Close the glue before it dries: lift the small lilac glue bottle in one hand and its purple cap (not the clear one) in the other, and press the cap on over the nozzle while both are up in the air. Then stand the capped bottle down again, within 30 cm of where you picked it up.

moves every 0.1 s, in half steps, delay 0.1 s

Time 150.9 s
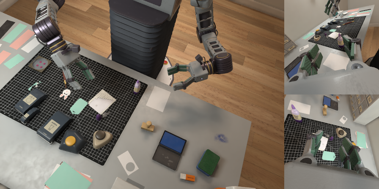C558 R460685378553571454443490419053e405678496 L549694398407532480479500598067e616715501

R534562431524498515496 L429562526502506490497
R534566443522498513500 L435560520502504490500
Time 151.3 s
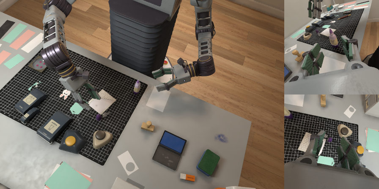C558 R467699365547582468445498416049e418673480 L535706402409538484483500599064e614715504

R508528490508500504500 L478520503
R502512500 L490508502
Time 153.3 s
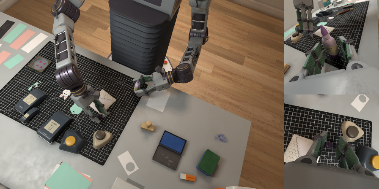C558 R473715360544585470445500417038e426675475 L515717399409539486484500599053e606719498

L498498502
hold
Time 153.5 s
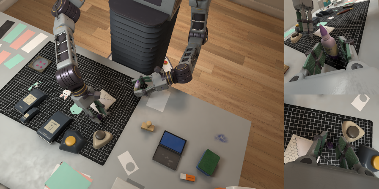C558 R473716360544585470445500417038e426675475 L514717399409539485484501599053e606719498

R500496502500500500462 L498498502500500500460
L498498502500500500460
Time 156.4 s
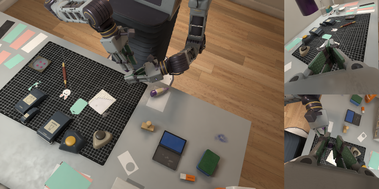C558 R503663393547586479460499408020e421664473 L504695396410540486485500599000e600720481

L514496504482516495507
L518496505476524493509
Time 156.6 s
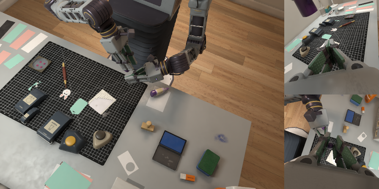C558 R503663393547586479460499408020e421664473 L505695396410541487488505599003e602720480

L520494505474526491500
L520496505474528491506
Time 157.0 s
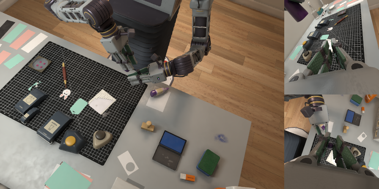C558 R503663393547586479460499408020e421664473 L509695397411545497509524597012e608717474

L522494507472526491500
L520494507472526491504
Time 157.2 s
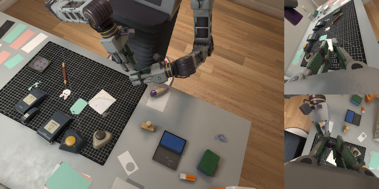C558 R503663393547586479460499408020e421664473 L511695397412547501519533592016e611716471

L520496507472528491500
L520498505474528491504
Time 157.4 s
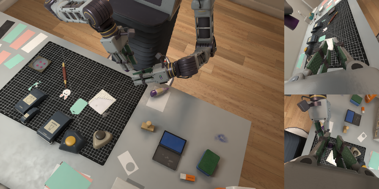C558 R503663393547586479460499408020e421664473 L514694398414550504528542586019e614714468

L520496505474526491500
L520496505472526491504
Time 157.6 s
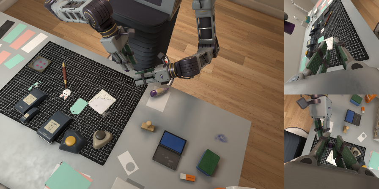C558 R503663393547586479460499408020e421665473 L516695398416554508538549578023e616712466

L520496507472528491500
L522498507472528491504
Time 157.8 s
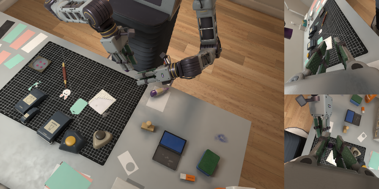C558 R503663393547586479460499408020e421665473 L518695398418557510547555569027e618710463

L522498505472528491500
L520496505472526491504
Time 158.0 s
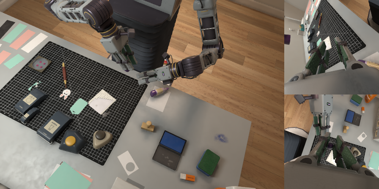C558 R503663393547586479460499408020e421665473 L521695399421561512555560558031e621708461

L520496505472526491500
L522498507472528491504
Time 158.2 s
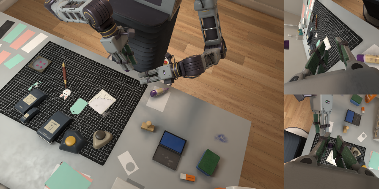C558 R503663393547586479460499408020e421665473 L523695399424564513562564546034e623707459

L522498505474528491500
L520498505474526491504
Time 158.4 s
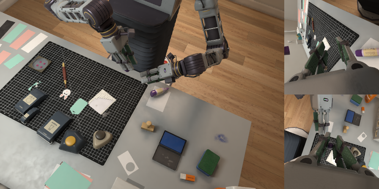C558 R503663393547586479460499408020e421665473 L525695399428568514568566532038e625704458

L520498505472526491500
L522500505472528491504
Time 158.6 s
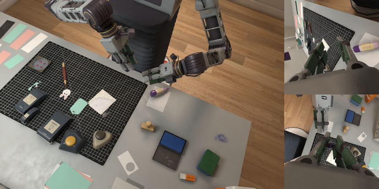C558 R503663393547586479460499408020e421665473 L527695399431571514572566519042e627702456

L522500505472528491500
L520500505472526491504
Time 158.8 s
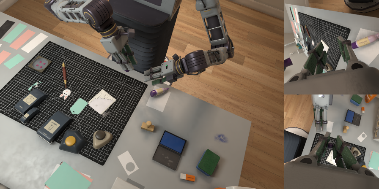C558 R503663393547586479460499408020e421665473 L530696399435575513576565505046e630700455

L520500505472526491500
L520500505472526491504
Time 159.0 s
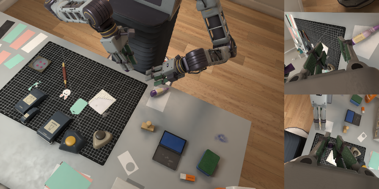C558 R503663393547586479460499408020e421665473 L532696400438578511578562491049e632699455

L522500505472526491500
L522502505474528491500e514486498
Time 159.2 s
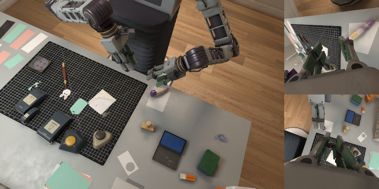C558 R503663393547586479460499408020e421665473 L534696400442581509578558477053e634697455

L520502505474528489500
L520504505472526491500
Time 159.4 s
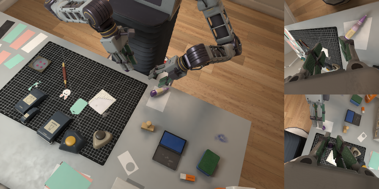C558 R503663393547586479460499408020e421664473 L537697400445583507577553464053e636695455

L520504505472526491500
L520504505472526491500
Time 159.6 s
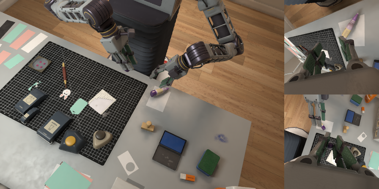C558 R503663393547586479460499408020e421664473 L539698400448586503574546451053e639693457

L518506505472528491500
L518508505472528491500
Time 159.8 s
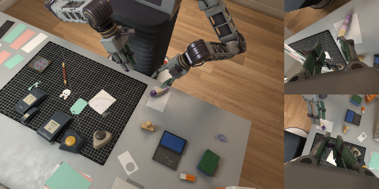C558 R503663393547586479460499408020e421664473 L541698400451587499570538440053e641692458

L516508503472526491500
L516510503472526491500
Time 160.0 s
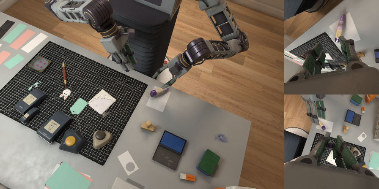C558 R503663393547586479460499408020e421664473 L543700400454588495564530430053e643690460

L514512504472526491500
L512514504474526491500
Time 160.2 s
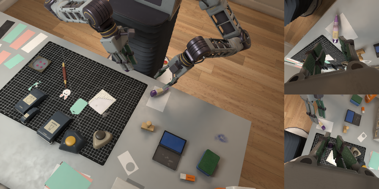C558 R503663393547586479460499408020e421664473 L545701400455589490558520421053e646688462

L508514502476524491500
L504512502478520493500
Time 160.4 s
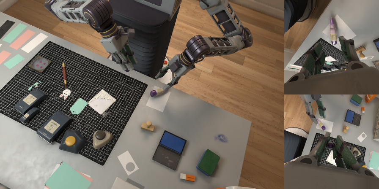C558 R503663393547586479460499408020e421664473 L546703400457589486551511414053e648687464

L500508502484514495500
L500504502490510496500
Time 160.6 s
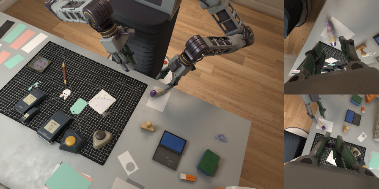C558 R503663393547586479460499408020e421664473 L546704401458589482545503411053e649686465

hold
hold
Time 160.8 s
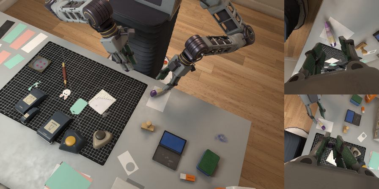C558 R503663393547586479460499408020e421664473 L546705400459589481542500409053e649686465

hold
L492518500500498500497
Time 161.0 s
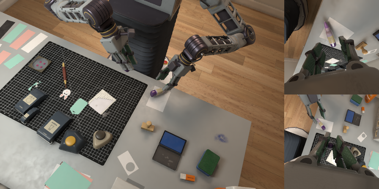C558 R503663393547586479460499408020e421664473 L546705400459589481542500409053e649686465

L486540494500496500490
L480556489
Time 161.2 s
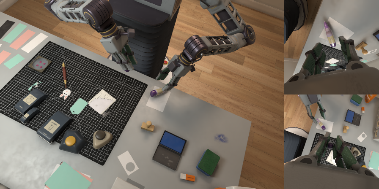C558 R503663393547586479460499408020e421664473 L545708400459589481543500410050e648687465

L478558489500496500500
L482544493
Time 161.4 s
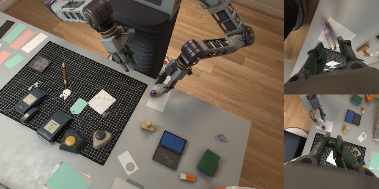C558 R503663393547586479460499408020e421664473 L543714398459589481544500410043e647688465

L488526498
L494510500
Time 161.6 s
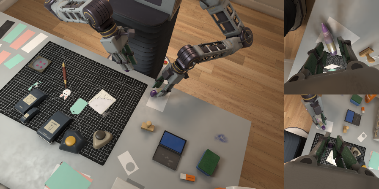C558 R503663393547586479460499408020e421664473 L541719398459589480545500411043e646689464

hold
hold
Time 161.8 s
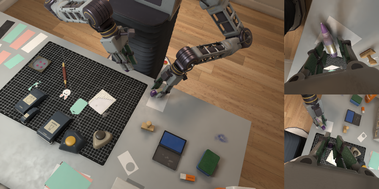C558 R503663393547586479460499408020e421664473 L541720398459589480545500411043e646689464

L500496502500500500479
hold
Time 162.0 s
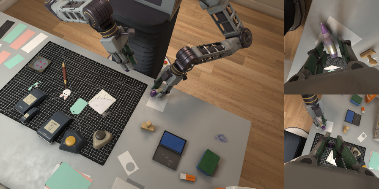C558 R503663393547586479460499408020e421664473 L541720398459589480545500411043e646689465

hold
hold
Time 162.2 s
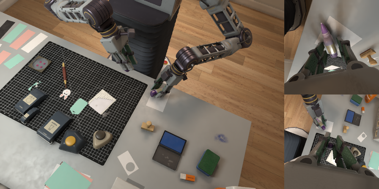C558 R503663393547586479460499408020e421664473 L541720398459589480545501411026e646689464

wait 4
L500494502
L500490502
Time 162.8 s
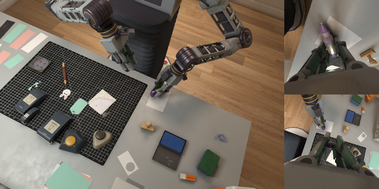C558 R503663393547586479460499408020e421664473 L541720398459589480545501411026e646689464

L500484502
L500480502
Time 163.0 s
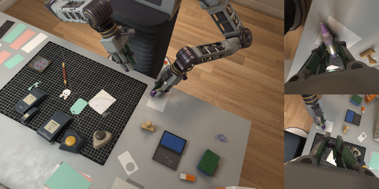C558 R503663393547586479460499408020e421664473 L541719397459589480545501411026e646689464

L498478502
L498478502
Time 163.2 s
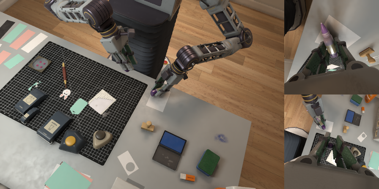C558 R503663393547586479460499408020e421664473 L541717397459589480545501411026e646689463

L498478502502498500500
L498478502508494500500
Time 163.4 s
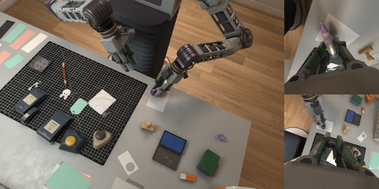C558 R503663393547586479460499408020e421664473 L541715397459589480545501411026e646688462

L498478502518484501500
L500480502526478501500
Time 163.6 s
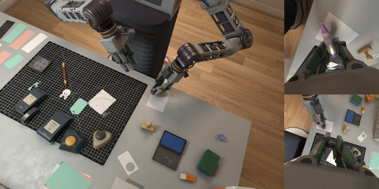C558 R503663393547586479460499408020e421664473 L541713397460590483548504412026e645689460

L498478504530474501500e469520469
L498478504530474501500e465518469
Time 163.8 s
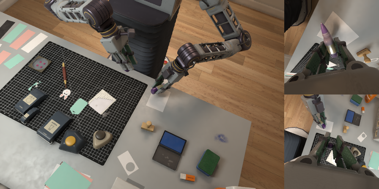C558 R503663393547586479460499408020e421665473 L541711397461591488555513418026e642691457

L496478504530474501500
L496478502530474501500
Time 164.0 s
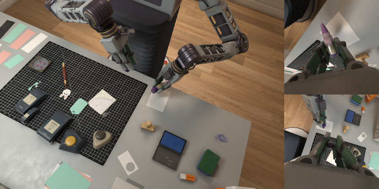C558 R503663393547586479460499408020e421664473 L540709398461592495563522425026e639692455

L496478502532474501500
L496478502530474501500e483496469
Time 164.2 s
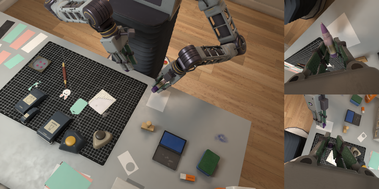C558 R503663393547586479460499408020e421665473 L540707398461592502569530435026e636694452

L496478502530474501500e497482468
L494478502530474501500e505472466
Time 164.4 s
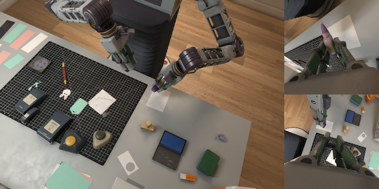C558 R503663393547586479460499408020e421665473 L540705398461592508575537446026e636692449

L494478500530474501500e505472468
L494478500530474501500e499482476
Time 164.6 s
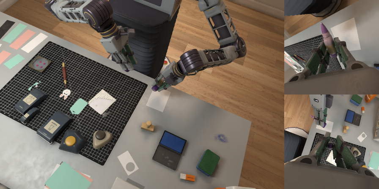C558 R503663393547586479460499408020e421665473 L539703398460590515580543458026e636689446

L492478502530476503500e501480478
L492480500530474503500e501482480
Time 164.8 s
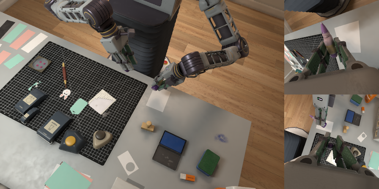C558 R503663393547586479460499408020e421664473 L538702397458588521583547470026e636687444

L492480498530474501500e493494484
L490480500530474501500
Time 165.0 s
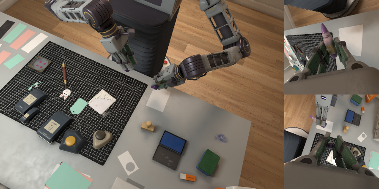C558 R503663393547586479460499408020e421665473 L538700397455585527585550484026e636686442

L488482500530474501500
L488482500530474501500
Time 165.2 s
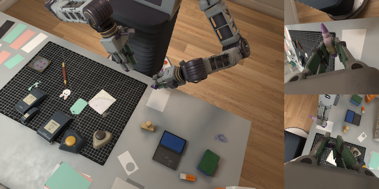C558 R503663393547586479460499408020e421664473 L537698397452582532586551498026e635687441

L486482498530474501500
L486484498530474503490
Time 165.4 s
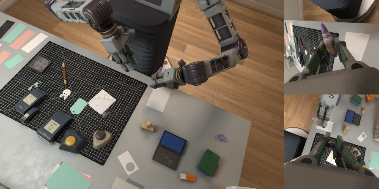C558 R503663393547586479460499408020e421664473 L535696396449578536585551512026e633688441

L484488497530474503500
L484488495530474501500
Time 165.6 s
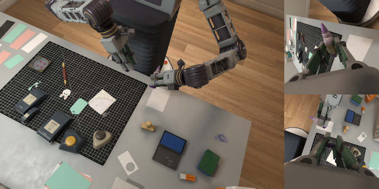C558 R503663393547586479460499408020e421664473 L534695396444573539583549525026e632689441

L482490495530474501500
L482490495530474501500
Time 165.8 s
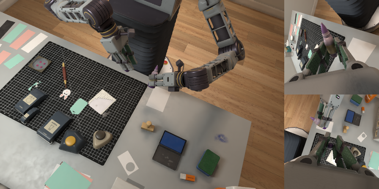C558 R503663393547586479460499408020e421664473 L532694395441569542580546539026e630690441

L482494495530474501500
L482494495530474501500
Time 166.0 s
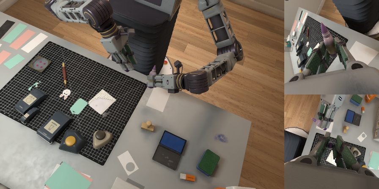C558 R503663393547586479460499408020e421664473 L530694394436564543576541551026e629691441

L482496495530474501500
L482498493530474501500
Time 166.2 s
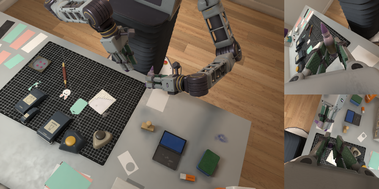C558 R503663393547586479460499408020e421664473 L528693394432559544570534562026e628693442

R494494506 L482500495530474503500
R490490508500496500500 L482500495530474503500
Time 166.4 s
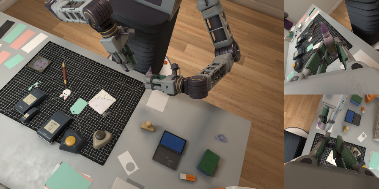C558 R503663393547586479460499408020e421664473 L526694393428553544564527572026e628694444

R496486510500492500500 L482500495528474501500
R508482508500490500500 L482502495528474501500
